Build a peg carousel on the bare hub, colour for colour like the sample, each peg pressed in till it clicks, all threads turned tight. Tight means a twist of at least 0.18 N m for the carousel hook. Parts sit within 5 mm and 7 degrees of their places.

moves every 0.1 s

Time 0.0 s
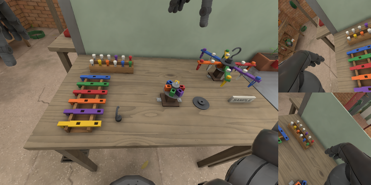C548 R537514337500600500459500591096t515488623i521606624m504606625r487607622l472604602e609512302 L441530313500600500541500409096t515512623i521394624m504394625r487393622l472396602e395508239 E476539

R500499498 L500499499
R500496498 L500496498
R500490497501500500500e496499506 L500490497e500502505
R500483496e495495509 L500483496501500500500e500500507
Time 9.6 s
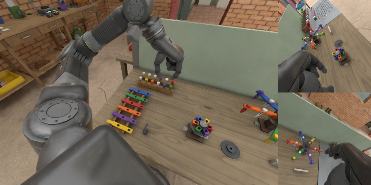C549 R630517256500600500571500571096t515488623i521606624m504606625r487607622l472604602e625524184 L527567331500600501406500535019t515478625i515431626m506456575r490460566l479461560e443557352 E545548

L457533494500532500500t501485496i502518495m500500497r500500498l501499498e452502479
L458533494499531500500t500497500i500501500m499500500r501500500l501500500
L457533494499532501500t500493499i501504499m499500500r500500499l500500499
L458532495500531501500t499504502i499491502m500500502r500500501l500500501
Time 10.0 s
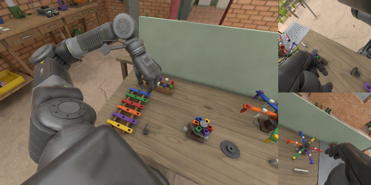C549 R630517256500600500571500571096t515488623i521606624m504606625r487607622l472604602e626524184 L509581329500600500433500574007t516470623i516440624m506456574r490460565l479461559e424556343 E545548

L457533495500531500500
L458533495500531500500
L459534495500531500500t500501500
L459535495500531501500
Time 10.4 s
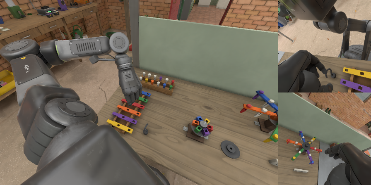C549 R630517256500600500571500571096t515488623i521606624m504606625r487607622l472604602e626524184 L491596326501600500472501596014t515474624i515433625m506456575r490460566l479461560e414548335 E545548

L459535495500531501500
L460535495500531500500
L461535495501530500500
L461535495501529500500
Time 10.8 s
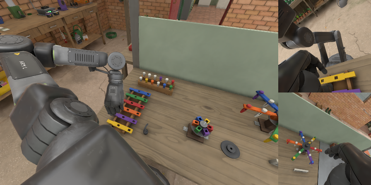C549 R630517256500600500571500571096t515488623i521606624m504606625r487607622l472604602e626524184 L473612324500600500517500599014t515473624i515433625m506456575r490460566l479461560e411542332 E545548

L467534496500525500500
L474532497500520500500
L485527498500512500500
L494521499500505501500
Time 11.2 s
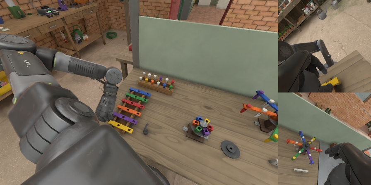C549 R630517256500600500571500571096t515488623i521606624m504606625r487607622l472604602e626524184 L463625323500600500541500591014t515473624i515433625m506456575r490460566l479461560e411542332 E545548

L500511500
hold
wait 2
L500499500
L500500500
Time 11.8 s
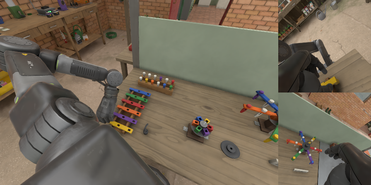C549 R630517256500600500571500571096t515488623i521606624m504606625r487607622l472604602e626524184 L463627323500600500541500591014t515474624i515433625m506456575r490460566l479461560e412544333 E545548

L501507500
L502514500
L502517500
L502515500t500497500i500502500
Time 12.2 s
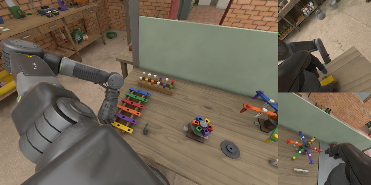C549 R630517256500600500571500571096t515488623i521606624m504606625r487607622l472604602e626524184 L464632323500600500541500591014t515473624i515433625m506456575r490460566l479461560e413547334 E545548

L501510500t500495500i500504500
L500504500t500495500i500504500
Lt500496500i500504500
Lt500496500i500504500
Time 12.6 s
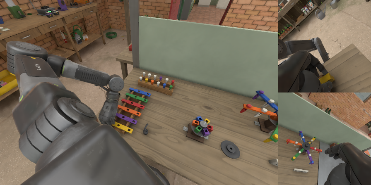C549 R630517256500600500571500571096t515488623i521606624m504606625r487607622l472604602e626524184 L464635323500600500541500591006t515468624i516437625m506456575r490460566l479461560e413549335 E545548

Lt500496500i500505500
Lt500499500i500501500
L501500500t500493497i501507497m500500498r500500499l500500499
L501498500t501485495i502515495m500500497r500500497l500500497
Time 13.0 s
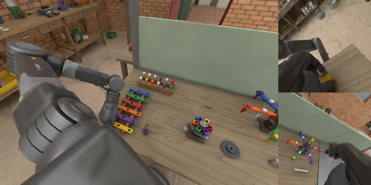C549 R630517256500600500571500571096t515488623i521606624m504606625r487607622l472604602e626524184 L464635323500600500541500591004t515467624i516440625m506456574r490460566l479461559e413549335 E545548

L500491500t502480493i503519493m500500497l501500497
L500481500t502481493i503518493m500500497r500500497
L501469499t502480493i503518493m500500497r500500497l501499497
L502460499m500500497
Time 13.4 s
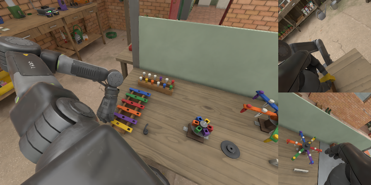C549 R630517256500600500571500571096t515488623i521606624m504606625r487607622l472604602e626524184 L464625323500600500541500591002t515466624i516440625m506456570r490460561l479460555e412544333 E545548

L505457499500499500500t502481493m500500497r500500497l500500498e491484490
L512460499500497499500m500500497r500499497l500500498e496496494
L527468498500493499500
L542477497500489499500m500500497r500499498l500499498
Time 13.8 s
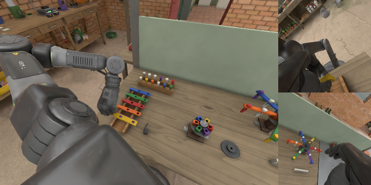C549 R630517256500600500571500571096t515488623i521606624m504606625r487607622l472604602e626523185 L472610322501600501534499594002t515466624i516440625m507456567r490459558l479460553e410542332 E545548

L551483497500487499500
L553485497500487499500m500500497r500499498l500499498
L553488496500487499500
L553491496501487499500
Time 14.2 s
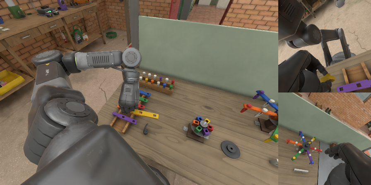C549 R630517256500600500571500571096t515488623i521606624m504606625r487607622l472604602e625523184 L494604321502600501515499599002t515466624i516440625m507456563r490458556l478459551e423560342 E545548

L553493496501487499500m500499499r499499499l500499500
L554495495501487498500
L553497495500486498500
L553498495500486498500e543515510
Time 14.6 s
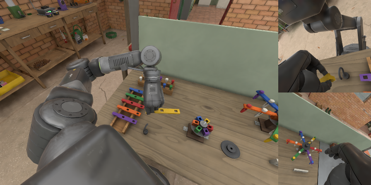C549 R630517256500600500571500571096t515488623i521606624m504606625r487607622l472604602e625523184 L517602319503600502495498600003t515466624i516440625m507455563r490458556l478458551e443573349 E545548

L553499496501487498500
L553499496501487497500
L552499496500486497500
L552499496500486498500
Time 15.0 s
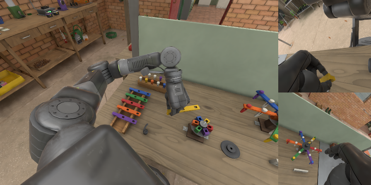C549 R630517256500600500571500571096t515488623i521606624m504606625r487607622l472604602e625523184 L541602317505600503475498597003t515466624i516440625m507455563r490458556l478458551e462578352 E545548

L552500496500487498500
L552500496501487497500
L552501496501486497500
L552502496500486497500
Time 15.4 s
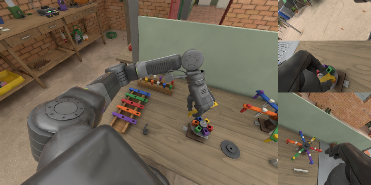C549 R630517256500600500571500571096t515488623i521606624m504606625r487607622l472604602e625523184 L564602315506600505457499590003t515466624i516440625m507455563r490458556l478458551e481580350 E545548

L550502497500487497500
L546504498501488497500
L534509498501491498500
L521514499500494498500
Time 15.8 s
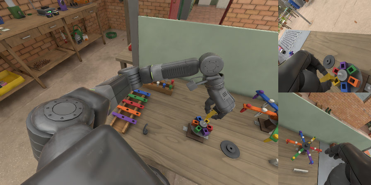C549 R630517256500600500571500571096t515488623i521606624m504606625r487607622l472604602e625523184 L582605314507600506443500582003t515466624i516440625m507455563r490458556l478458551e494581346 E545548

L509516500
L502516501
L499510501
hold
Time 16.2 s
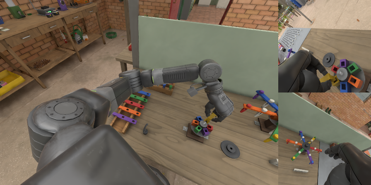C549 R630517256500600500571500571096t515488623i521606624m504606625r487607622l472604602e625523184 L584611314508599506442500582003t515466624i516440625m507455563r490458556l478458551e495584345 E545548

hold
hold
hold
hold
